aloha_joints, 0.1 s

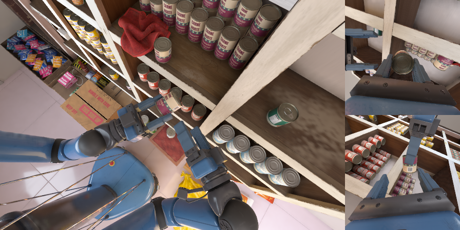R joints 35 25 127 90 -105 29, 483 -236 1272, 45 86 -23, -38 42 82, 80. L joints -51 10 129 -35 -46 26, 492 -140 1267, 89 -43 14, 44 89 -6, 53. Torso joints 710. Camera 382 -252 1698, 24 17 -95, 62 -79 1
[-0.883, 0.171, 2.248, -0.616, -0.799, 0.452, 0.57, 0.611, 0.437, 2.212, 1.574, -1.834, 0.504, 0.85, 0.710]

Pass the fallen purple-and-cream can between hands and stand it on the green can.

[-0.847, 0.089, 2.248, -0.485, -0.609, 0.391, 0.46, 0.588, 0.402, 2.216, 1.625, -1.809, 0.539, 0.85, 0.710]
